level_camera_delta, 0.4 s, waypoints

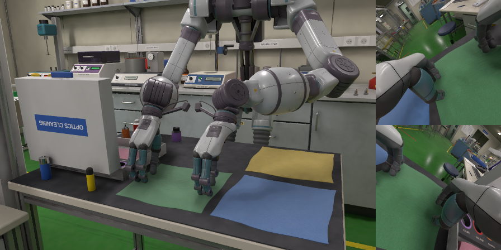R -130 357 838, -1 100 -1, -43 -1 -90, 40, tips 22 28 153, 30 87 154, 6 90 154. L 45 357 752, -1 100 0, 43 0 90, 38, tips 22 -31 153, 30 -89 154, 6 -89 154. Base. Camera 377, -1 25 97, 100 3 0

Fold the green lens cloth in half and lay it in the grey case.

R500502500500500500508t499497501i500503501m500502500 L500502500499500500510t499506501i500499500m500499500 B500500500
